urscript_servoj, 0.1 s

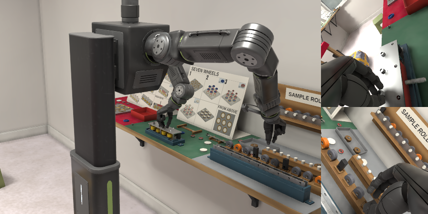R joints -18 102 -22 119 43 -17 48, 401 -380 151, 0 0 -100, 96 29 0, 16, tips 12 25 104, 20 54 105, 5 54 106, -8 33 55, -18 33 50. L joints 91 17 -139 106 95 -76 -156, 344 174 71, 0 0 -100, 50 -87 0, 6, tips 12 -27 105, 20 -48 105, 5 -46 105, -8 -36 48, -18 -35 44. Torso joints 821. Base. Camera -706 -1219 640, 57 78 -27, 81 -59 1
servoj([-0.3065, 1.7739, -0.3923, 2.0845, 0.7495, -0.2917, 0.8322]) # right
rq_move(203) # right
set_thumb([0.012, 0.025, 0.104]) # right
set_index([0.020, 0.054, 0.105]) # right
set_middle([0.005, 0.054, 0.106]) # right
set_ring([-0.008, 0.033, 0.055]) # right
set_little([-0.018, 0.033, 0.050]) # right
servoj([1.5920, 0.2926, -2.4284, 1.8468, 1.6618, -1.3197, -2.7199]) # left
rq_move(234) # left
set_thumb([0.012, -0.027, 0.105]) # left
set_index([0.020, -0.048, 0.105]) # left
set_middle([0.005, -0.046, 0.105]) # left
set_ring([-0.008, -0.036, 0.048]) # left
set_little([-0.018, -0.035, 0.044]) # left
set_torso([0.821])
set_base([0.000, 0.000, 0.0000])

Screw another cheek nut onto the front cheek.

servoj([-0.3070, 1.7737, -0.3914, 2.0849, 0.7497, -0.2927, 0.8320]) # right
servoj([1.5716, 0.3958, -2.3545, 1.7723, 1.8498, -1.3088, -2.5592]) # left
rq_move(205) # left
set_thumb([0.012, -0.022, 0.105]) # left
set_index([0.020, -0.054, 0.105]) # left
set_middle([0.005, -0.055, 0.105]) # left
set_ring([-0.008, -0.035, 0.049]) # left
set_little([-0.019, -0.035, 0.045]) # left
